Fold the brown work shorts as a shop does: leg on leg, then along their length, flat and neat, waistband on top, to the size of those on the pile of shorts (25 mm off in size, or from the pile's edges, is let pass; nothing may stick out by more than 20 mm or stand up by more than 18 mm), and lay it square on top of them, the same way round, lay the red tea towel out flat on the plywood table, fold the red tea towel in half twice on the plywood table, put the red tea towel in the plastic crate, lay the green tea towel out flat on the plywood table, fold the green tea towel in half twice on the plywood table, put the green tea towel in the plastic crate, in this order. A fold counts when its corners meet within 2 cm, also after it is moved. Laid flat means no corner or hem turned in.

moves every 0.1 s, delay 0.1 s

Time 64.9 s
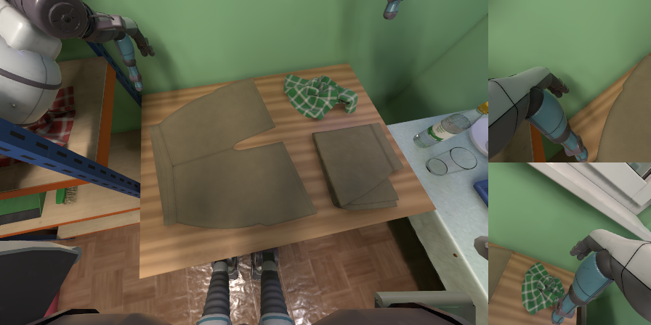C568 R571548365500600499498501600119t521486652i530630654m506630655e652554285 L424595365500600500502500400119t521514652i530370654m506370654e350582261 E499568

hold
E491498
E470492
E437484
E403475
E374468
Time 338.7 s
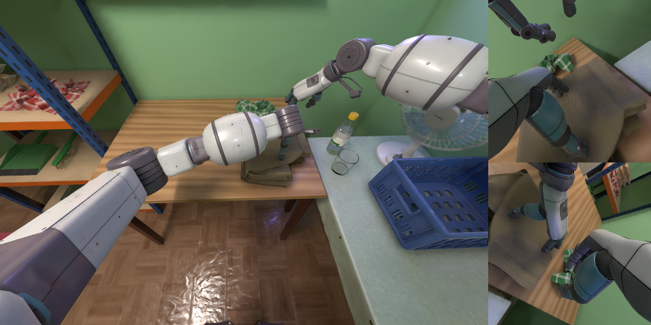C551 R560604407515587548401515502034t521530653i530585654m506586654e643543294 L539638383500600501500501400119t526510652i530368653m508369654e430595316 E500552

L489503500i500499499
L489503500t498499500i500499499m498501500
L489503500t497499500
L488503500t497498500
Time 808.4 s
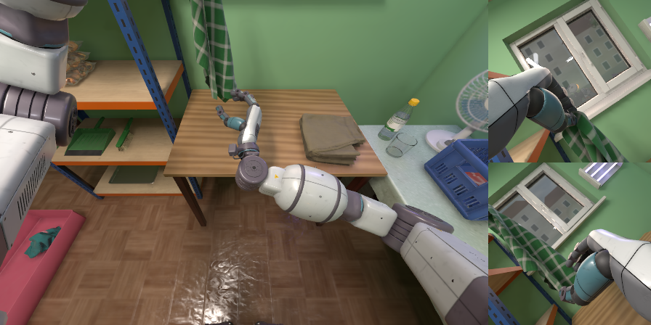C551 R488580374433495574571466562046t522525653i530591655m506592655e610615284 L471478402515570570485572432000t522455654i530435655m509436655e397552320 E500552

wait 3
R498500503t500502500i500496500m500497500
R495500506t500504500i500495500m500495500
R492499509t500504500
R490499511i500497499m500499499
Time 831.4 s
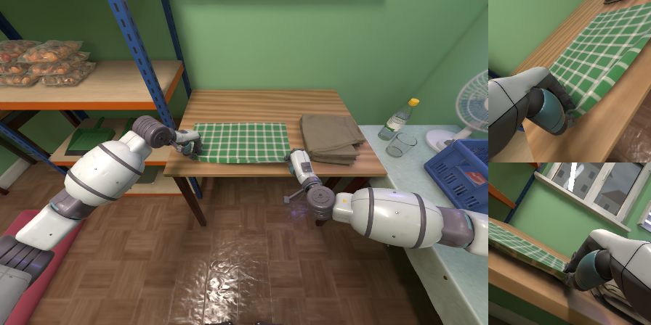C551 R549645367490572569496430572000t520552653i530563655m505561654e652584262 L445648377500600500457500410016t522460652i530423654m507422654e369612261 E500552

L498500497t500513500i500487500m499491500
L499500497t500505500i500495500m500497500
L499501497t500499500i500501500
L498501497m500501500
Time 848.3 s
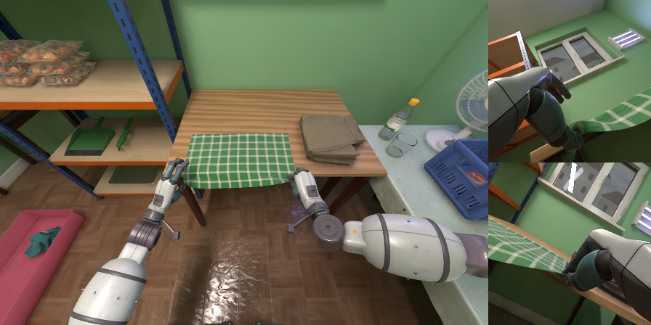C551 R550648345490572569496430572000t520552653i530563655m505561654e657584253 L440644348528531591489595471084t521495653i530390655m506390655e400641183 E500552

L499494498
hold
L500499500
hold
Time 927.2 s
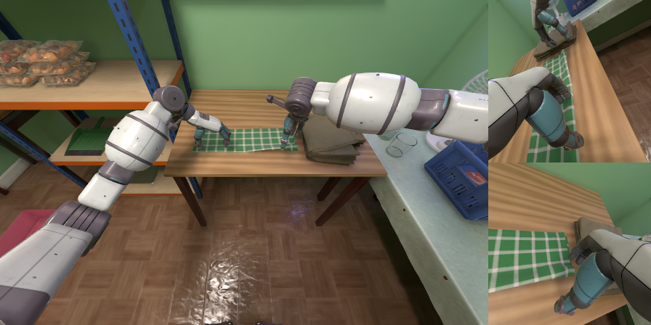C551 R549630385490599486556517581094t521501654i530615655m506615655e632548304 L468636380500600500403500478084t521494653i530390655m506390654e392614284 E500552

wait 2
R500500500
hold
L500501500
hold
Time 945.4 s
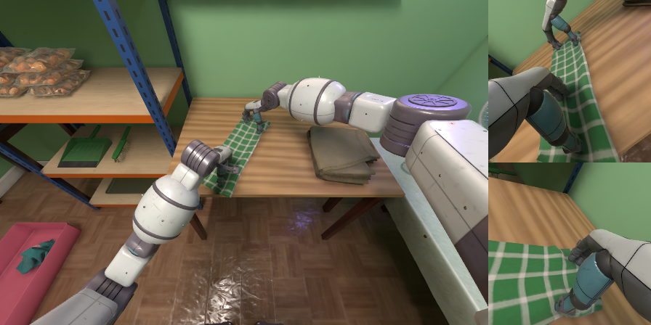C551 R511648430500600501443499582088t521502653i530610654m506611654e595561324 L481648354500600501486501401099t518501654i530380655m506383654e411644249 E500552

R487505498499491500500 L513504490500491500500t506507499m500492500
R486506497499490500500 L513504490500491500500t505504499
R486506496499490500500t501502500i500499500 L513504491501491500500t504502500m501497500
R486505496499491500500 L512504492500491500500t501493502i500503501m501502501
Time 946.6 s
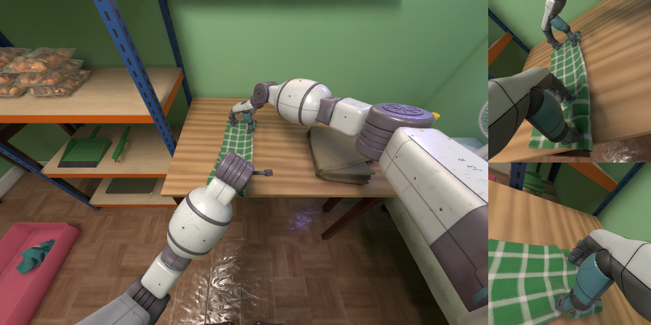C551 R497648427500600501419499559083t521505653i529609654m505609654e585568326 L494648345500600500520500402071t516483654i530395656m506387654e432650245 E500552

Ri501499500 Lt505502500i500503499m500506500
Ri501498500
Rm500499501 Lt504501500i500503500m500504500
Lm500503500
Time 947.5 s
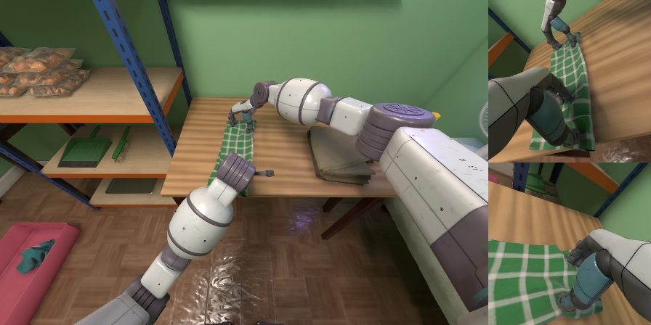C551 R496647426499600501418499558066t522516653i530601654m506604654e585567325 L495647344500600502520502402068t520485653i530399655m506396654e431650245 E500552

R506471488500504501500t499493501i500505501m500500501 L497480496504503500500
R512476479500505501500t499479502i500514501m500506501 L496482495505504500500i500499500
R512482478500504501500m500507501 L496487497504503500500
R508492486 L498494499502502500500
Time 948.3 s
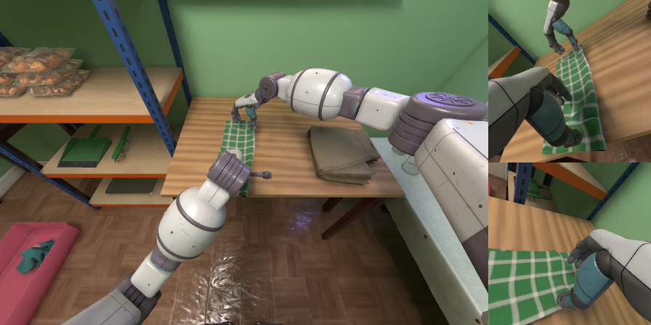C551 R501635418498600501422498563070t521513653i530603654m506603655e600559322 L493638343499600509514509401070t521487653i530397655m506396654e426648246 E500552

hold
R506497490500501500500 L499498500501501500500
R513494478501503500500 L498496500502502500500
R522489465501504501500 L496493499503502500500
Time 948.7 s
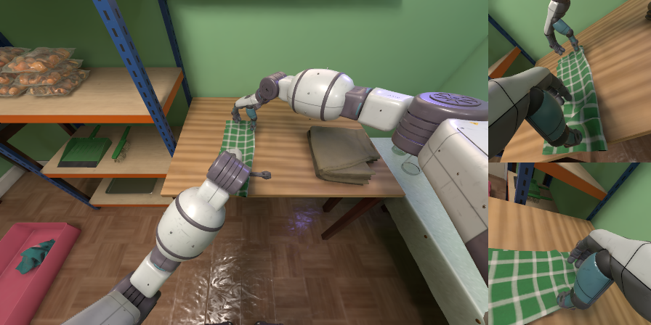C551 R502634415498600502423497564070t521513653i530603654m506603655e602559321 L493638343499600510513510401070t521487653i530397655m506396654e425648246 E500552

R525486457501505502500e547488476 L495491498504503501500
R526486454501506501500e546489474 L494491498504503501500
R524488455501506501500e543490473 L493491498504504500500
R521491456500505501500 L492493497504504500500
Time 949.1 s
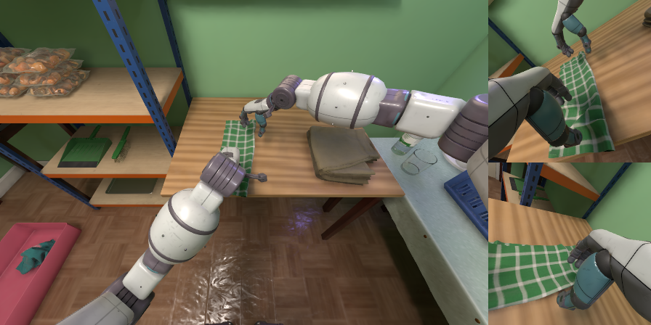C551 R512629399497600505428494569070t521513653i530603654m506603655e619554313 L490634343499599515509515402070t521487653i530397655m506396654e421648246 E500552

R520491457500505501500 L491492497504504501500
R517491457500506501500 L492492497504503501500
R515494458500506501500 L491493497504503500500
R510496460501506501500e524501476 L491493496504504500500
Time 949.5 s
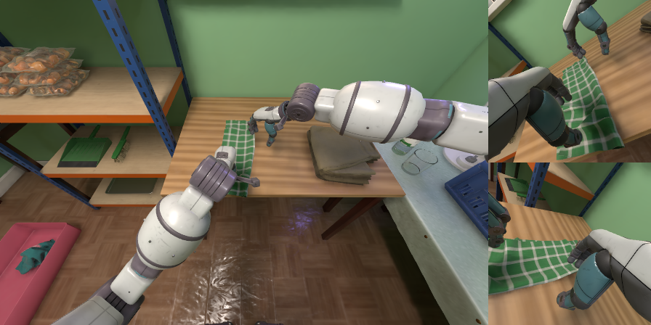C551 R519625381495600506434492575070t521513653i530603654m506603655e635553301 L487631342499598521504521402070t521487653i530397655m506396654e415647244 E500552

R507498462502505502500e521503477 L490494496505504499500
R505500462504505504500e521508474 L488494495508505497500
R505502461507504505500 L486495494511506495500
R503501460509504506500 L485494492514507494500
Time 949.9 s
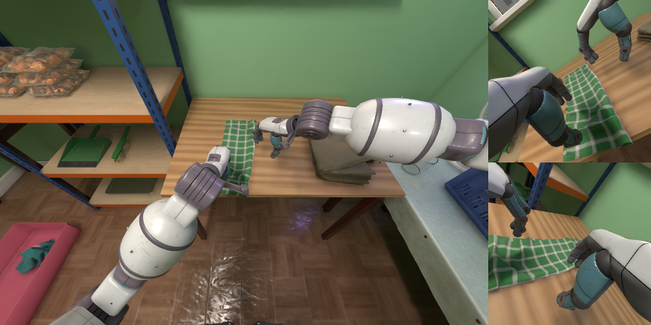C551 R522624367493599510440487579070t521513653i530603654m506603655e644555290 L483628341502596527499527404070t521487653i530397655m506396654e407645238 E500552

R502500460510504507500 L485495490514507493500
R501501461510504507500 L484496489514507493500
R501502463510504507500 L483497490514507493500e459480454
R500503466510504507500 L484497489514507493500e462478453
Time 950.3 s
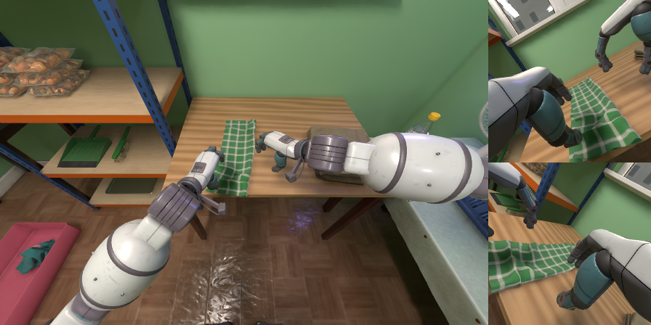C551 R523624350484595526447469579070t521513653i530603654m506603655e652564277 L477625337515587546493547412070t521487653i530397655m506396654e391641221 E500552

R499503468510504507500 L485498489514507493500
R498502470511503507500e507519472 L488500488514507494500
R497503472511503508500e505520473 L489503488513506495500
R495506475512503509500e503524473 L490505488513505497500
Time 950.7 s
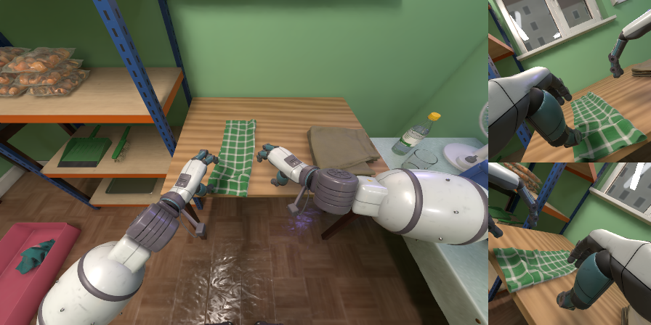C551 R522624338476588541455453576070t521513653i530603654m506603655e657572264 L472624333527575560489564424070t521487653i530397655m506396654e378632203 E500552

R494510477512503510500e500529473 L491508487513504498500
R493514479513502510500e497532473 L492511487513503498500
R491517480513502510500e494534475 L492514486513503498500
R489520482513502510500 L493516486513503498500
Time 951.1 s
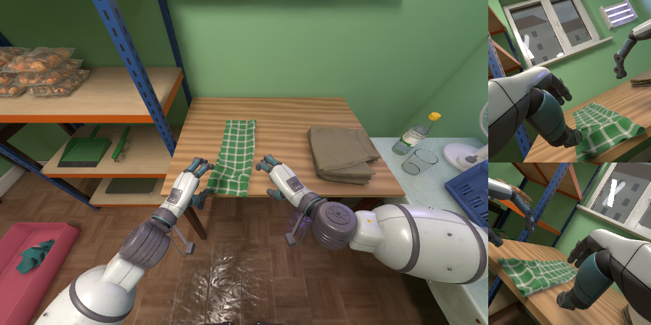C551 R519626329466576555465435568070t521513653i530603654m506603655e658582253 L468626328533563570487577437070t521487653i530397655m506396654e380630184 E500552

R488522483514503510500 L493519486512503499500
R487524484514502510500 L494521487512503499500
R486526485513502510500 L494522487512503499500
R484528487514503508500e477538489 L496525487511503499500
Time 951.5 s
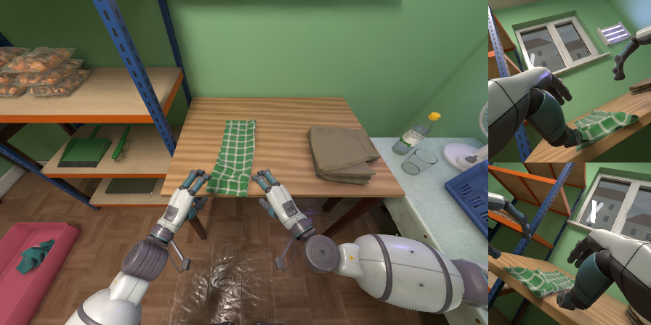C551 R514634322458559569478420555070t521513653i530603654m506603655e653597244 L466633323537549579486587452070t521487653i530397655m506396654e396633166 E500552

R482529487514503505500e473538494 L497527488510502499500
R480530489514503502500e471537497 L498531490508501499500
R480531492513503500500 L498533492507500500500
R482526495511503499500 L498528494505500500500
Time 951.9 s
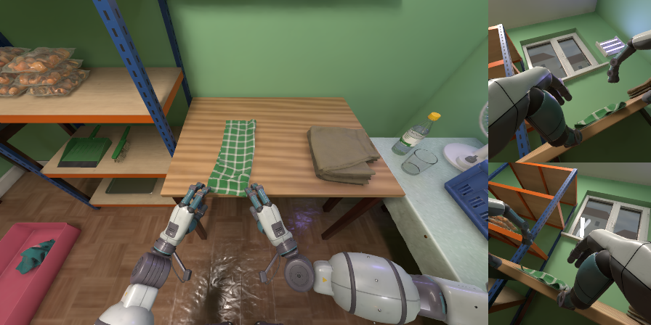C551 R507644318458542581485409539070t521513653i530603654m506603655e643612240 L465644318540538584486593465070t521487653i530397655m506396654e415636156 E500552

R486520497507502499500 L499521496503500500500
R492510498504501500500 L499512498
hold
L500500500500500500500
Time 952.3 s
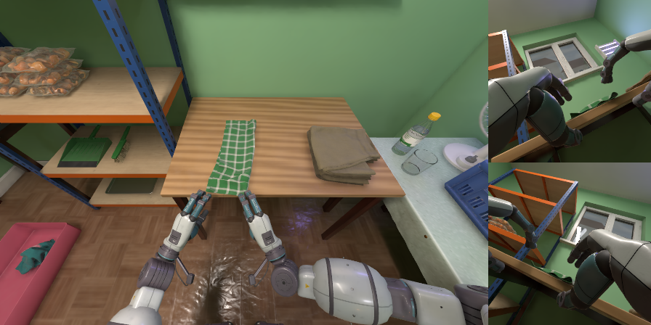C551 R502651317460533585486406530070t521513653i530603654m506603655e634621240 L464651317540534585486594469070t521487653i530397655m506396654e424638155 E500552

hold
hold
R500501503 L501501503
R499501505 L503502506
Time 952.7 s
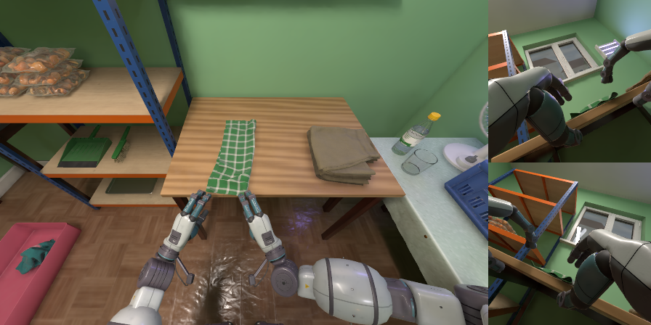C551 R502651317460534585486406531070t521513653i530603654m506603655e634621240 L464651317540534585486594469070t521487653i530397655m506396654e423638155 E500552

R498502508 L504502510
R497502510 L505502513
R497503511 L505503514
R497503510499500499500 L506504514
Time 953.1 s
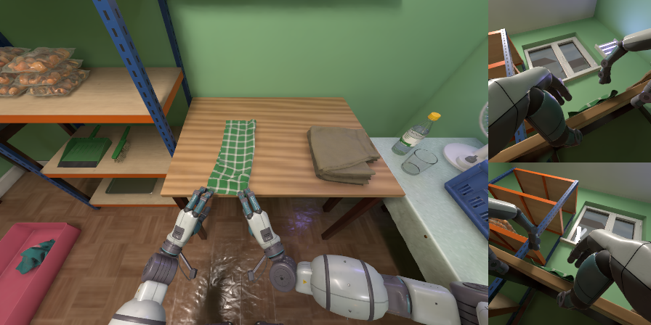C551 R501652320460534585486406530070t521513653i530603654m506603655e633622241 L466652321540534585486594469070t521487653i530397655m506396654e424640159 E500552

R497503510 L506504514
R497502509 L507503513
R497503509 L506504514
R496504510 L507504515
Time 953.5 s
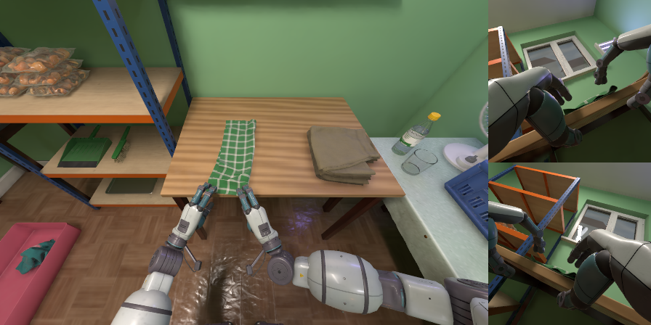C551 R500653324460535585485406531070t521513653i530603654m506603655e632622243 L469653327540534585486594469070t521487653i530397655m506396654e425643164 E500552

R496504510e494502508 L507504515e507507514
R496504509e495501508 L507505513
R498504505 L505507509
R499504503 L504507505
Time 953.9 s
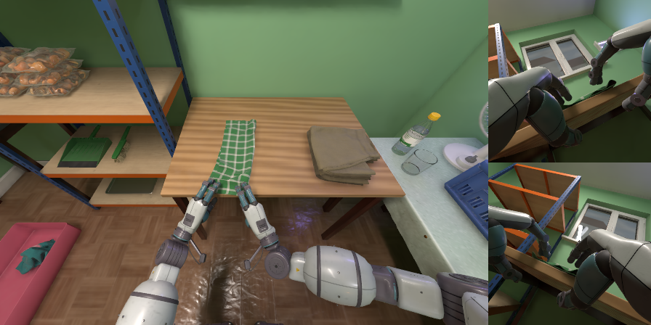C551 R498655328460535585485406531070t521513653i530603654m506603655e629623246 L471656332540534585486594469070t521487653i530397655m506396654e427646170 E500552

R500503500 L502507501
R500502500 L501506500
L500504500
hold
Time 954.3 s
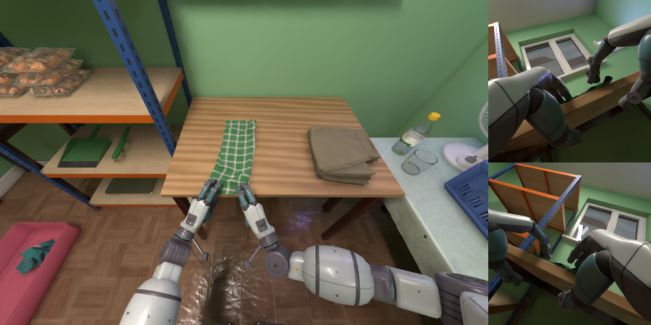C551 R498656328460535585485406531070t521513653i530603654m506603655e629624246 L472658333540534585486594469070t521487653i530397655m506396654e429647172 E500552

hold
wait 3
L500501500
hold
L500501500
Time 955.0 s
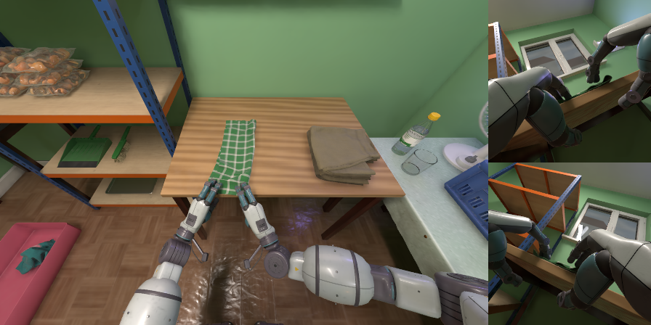C551 R498656328460535585485406531070t521513653i530603654m506603655e629624246 L472659333540534585486594469070t521487653i530397655m506396654e429647172 E500552

L500501500
L500502500
hold
L500501500
L500501500
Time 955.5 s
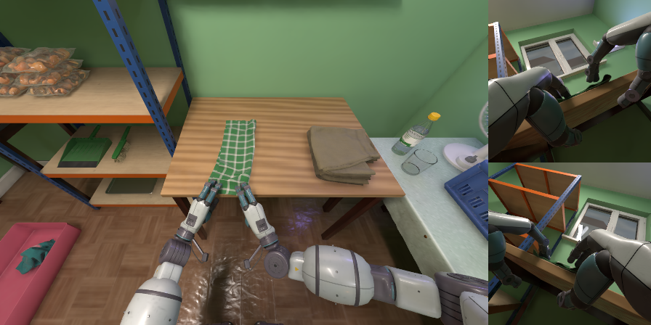C551 R498656328460535585485406531070t521513653i530603654m506603655e629624246 L472659333540534585486594469070t521487653i530397655m506396654e429647172 E500552

L500502500
hold
L500501500
L500501500
hold
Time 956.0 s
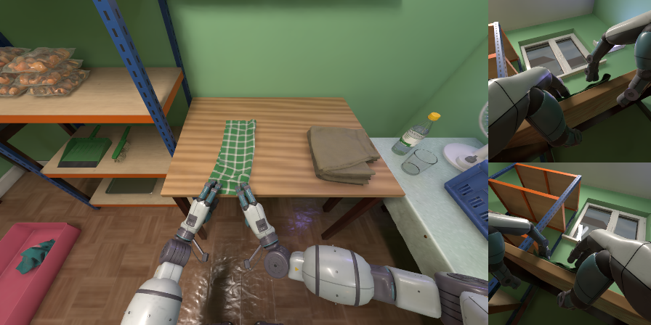C551 R498656328460535585485406531070t521513653i530603654m506603655e629624246 L472660333540534585486594469070t521487653i530397655m506396654e429647172 E500552

L500501500
L500500500m500501500
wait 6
L499499500
L498499500m500502500
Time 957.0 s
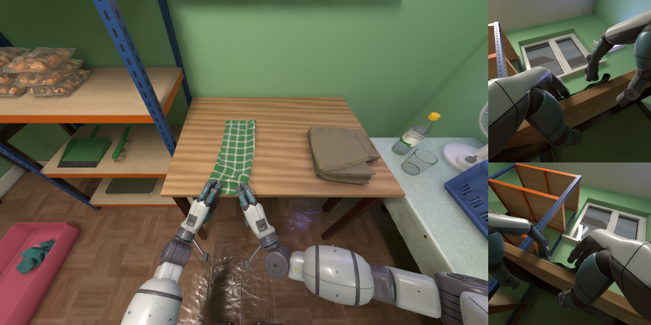C551 R498656328460535585485406531070t521513653i530603654m506603655e629624246 L472660333540534585486594469070t521487653i530396655m506396655e429647172 E500552

L496499500m500501500
L495500500
L494500499
L494500499
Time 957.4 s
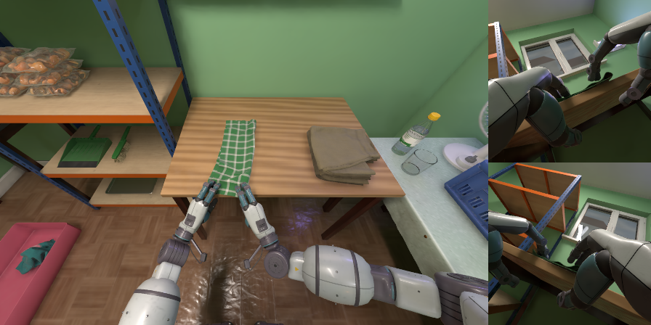C551 R498656328460535585485406531070t521513653i530603654m506603655e629624246 L471660333540534585486594469070t521487653i530397655m506397655e428647172 E500552

L494500500
L495500500m500499500
L496500500
L497500500
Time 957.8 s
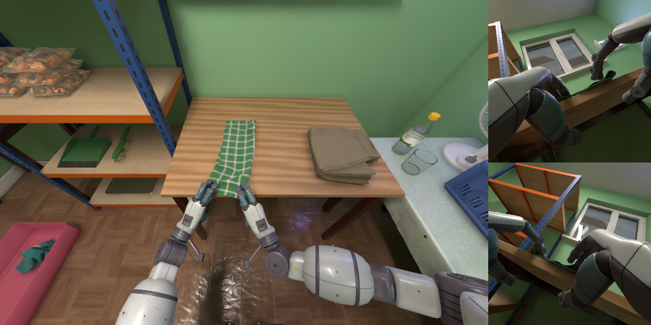C551 R498656328460535585485406531070t521513653i530603654m506603655e629624246 L468660333540534585486594469070t521487653i530397655m506397655e427646172 E500552

hold
hold
hold
R499502500 L500501500
R498507500 L500502500
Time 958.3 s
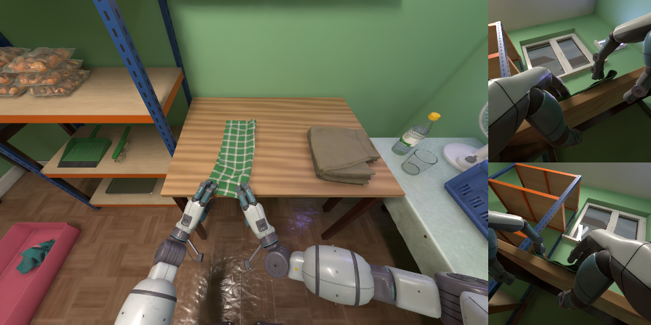C551 R498656328460535585485406531070t521513653i530603654m506603655e629624246 L468660333540534585486594469070t521487653i530397655m506396655e426646172 E500552

R497510500 L500503500
R499510500 L500503500m500501500
R500509500 L500504500
R500507500
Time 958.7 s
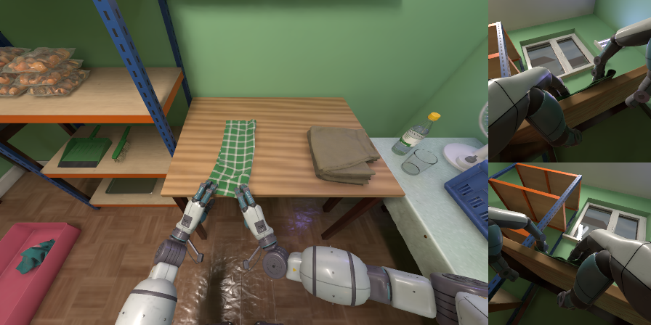C551 R498659328460535585485406531070t521513653i530603654m506603655e627625246 L468660333540534585486594469071t521487653i530395655m506395655e427646172 E500552

R499506500 L500502500i500502500m500503500
R500504501 Li500503500
Li500504500m500504500
hold
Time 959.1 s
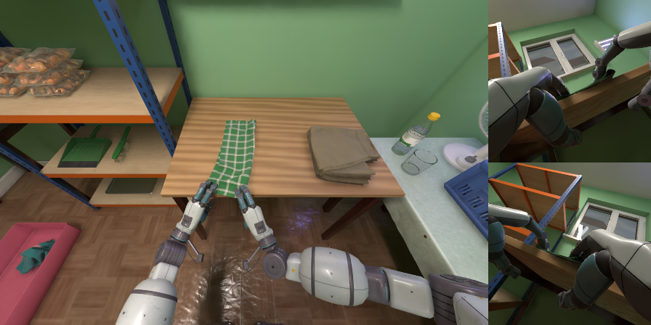C551 R498661328460534585485406531072t521513653i530605654m506605655e626626246 L468660333540534585486594470072t521487653i530395655m506395655e427646172 E500552

Ri500497500m500497499 Li500504500m500505499
Li500504500
Li500505500m500505499
Ri500496501m499496500 Lm500505499
Li500505500
R501501500 L501502499m500506500
R502502499i500496500m500496500 L502502497i500505500
R504502498i500495500 L504503495
R506502497m500496500 L506503493
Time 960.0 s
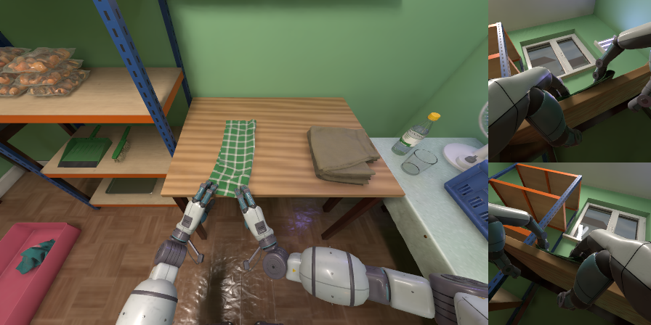C551 R498661328460534585485406531072t521512653i530605655m505604655e627626246 L468660332540534585486594470070t521487653i530396655m505396655e427646171 E500552

R508502497 L508503491
R509502496i500495499 L508503490i501505500m501506499
R510502496m500495499 L508503490
R509503496i500495499 L508503490
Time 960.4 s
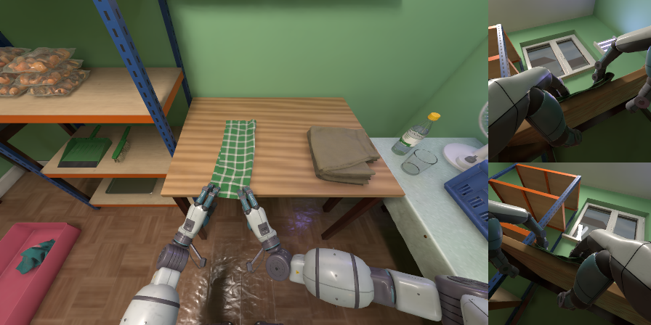C551 R501661327460534585485406531071t521512653i530604655m506604655e629624245 L471660329540533586486594470070t521487653i530396655m506396655e429645168 E500552

R509503496 L509503489i500505500m500506499
R509503496 L509503490
R508503496 L508503491
R507503496i499495500 L507503492
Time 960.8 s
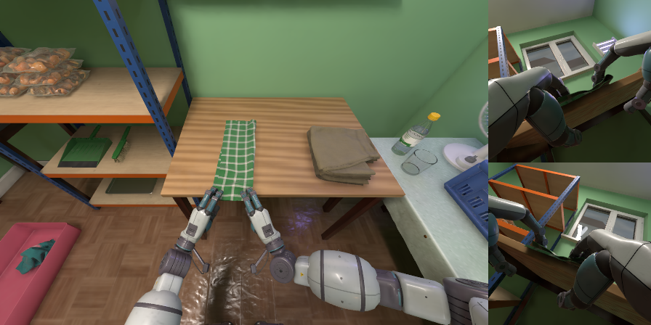C551 R504661325460534585485406531071t521512653i530604654m506604655e631623244 L474660325539533586486594470070t521487653i530397655m506397654e432644165 E500552

R506502497 L505504494
L503503497
hold
hold
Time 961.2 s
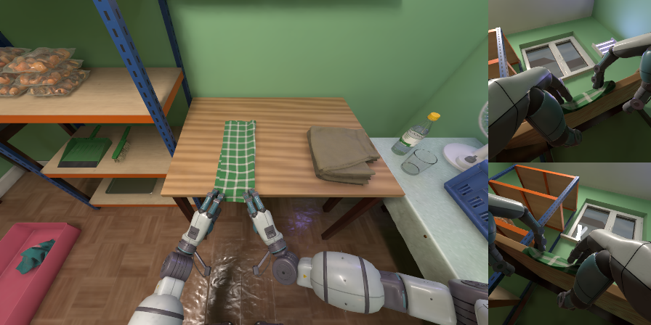C551 R506661324460534585485406531070t521512653i530603654m506603654e633622243 L476660323539533586486594470069t521487653i530400655m506396654e433643163 E500552

hold
Ri500496501m501496499 Li499500499
hold
Li500499500m501507500
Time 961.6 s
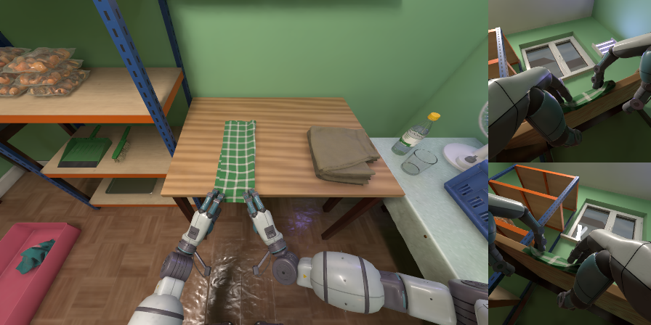C551 R506661324460534585485406531070t521512653i530603655m506603654e633622243 L476660323540534586486594470069t521487653i530400654m506396654e433643163 E500552

hold
Ri500497500 Li500498500
Rm499496500 Li500498500
hold
hold
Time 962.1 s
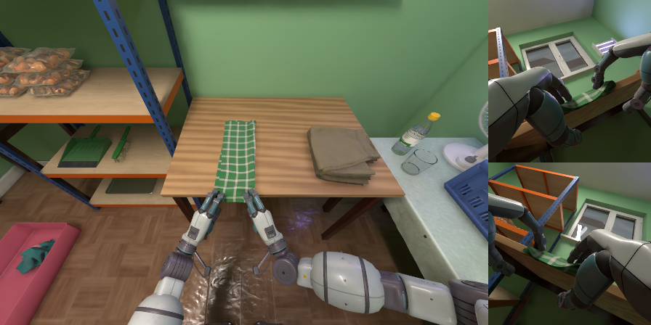C551 R506661324460534585485406531070t521512653i530603655m506603654e633622243 L476660323539533586486594470070t521487653i530397654m506396655e433643163 E500552

Ri500497499 L499496493m500507499
Rm500497500 L498487487498500500500
L497472486495499500500
L497459491493497500500m500497500
Ri499498500 L496452495491497501500m500494500
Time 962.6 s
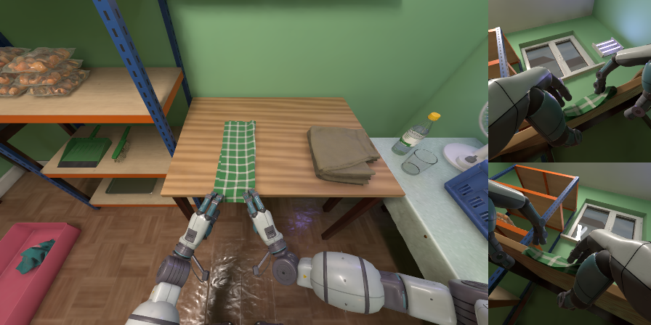C551 R506661324460534585485406531070t521512653i530603654m506603655e633622242 L475655319539536585486593467066t521487653i530397654m506403654e429640158 E500552

L495454499491497501500
L495460506491497500500
L497468516491497500500
Ri500498500 L499473530491498500500
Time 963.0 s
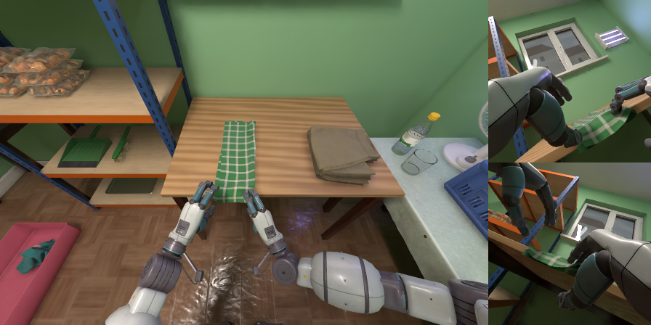C551 R506661324460534585485406531070t521512653i529603654m506603655e633622242 L473637319535547581487588454069t521487653i530397654m506397654e413636157 E500552

L500476543491498501500
L500481551490498501500e448503584
L501486553490498501500e457500586
L501492551492499500500e472499576
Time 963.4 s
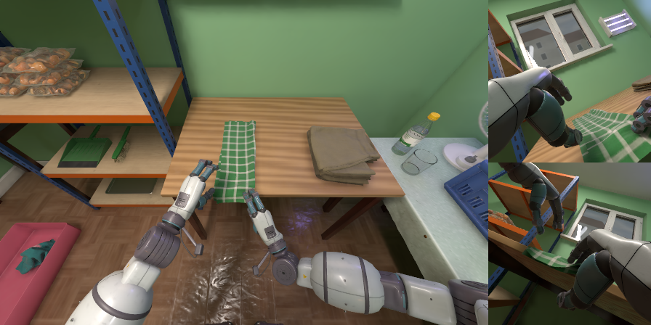C551 R506661324460534585485406531070t521512653i529603654m506603655e633622242 L473628334533558574488581442069t521487653i530397654m506397654e391637183 E500552

L502496547494499500500e486499563
Ri501498500 L502500546496499500500e494499556
Rm500496499 L503500546497499501500e498499553
L503501546496500501500e500498551
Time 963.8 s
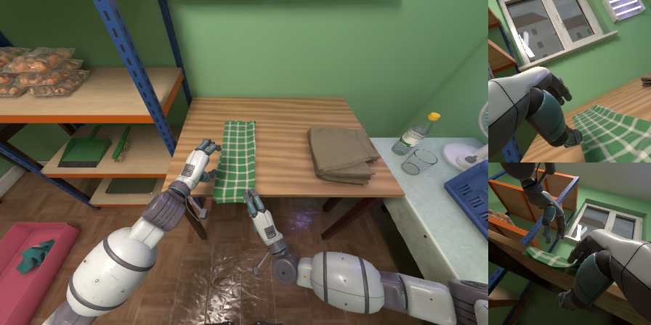C551 R506661324460534585485406531070t521512653i530603654m506603655e633622242 L473626353531565569489575435069t521487653i530397654m506397654e383636211 E500552

L504500546496500500500e502496550
L503501547496499500500e504495548
Ri500498501 L504502547496499500500e506494547
L504502547497499500500e507493546
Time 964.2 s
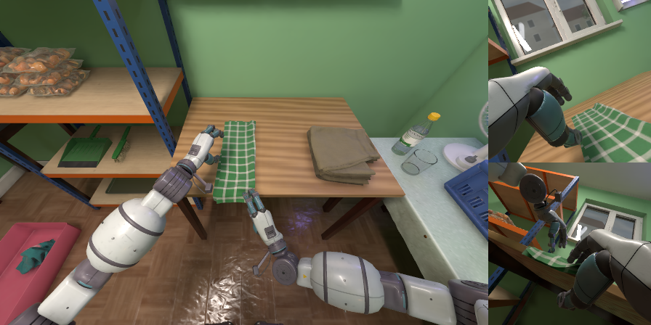C551 R506661324460534585485406531070t521512653i530603654m506603654e633622242 L474627369531568566489572431069t521487653i530397654m506397654e384635231 E500552

L504502547497500500500e508493545
Ri499498500m500496500 L504503547496500500500e510492544
L505502547496499500500e511490543
L505503546496499501500e512489541
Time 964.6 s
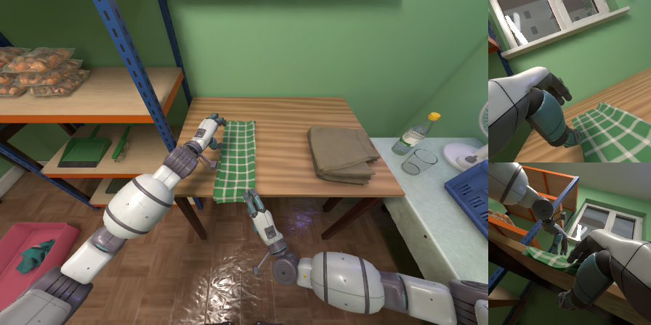C551 R506661324460534585485406531071t521512653i530603655m506604654e633622242 L476628391530572562489567427069t521487653i530397654m506397654e387632250 E500552

L505504545496499501500e513488540
L505504545497499500500
Ri500498499 L505505545497500500500
L505507545497500500500
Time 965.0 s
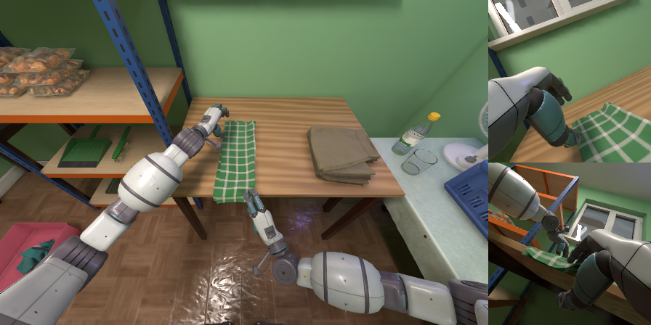C551 R506661324460534585485406531070t521512653i530603655m506603654e633622242 L478629409529576558489563423069t521487653i530397654m506397654e392627267 E500552

L504509544497500500500
L505514543
L505517542498500500500
L505519539e520488528
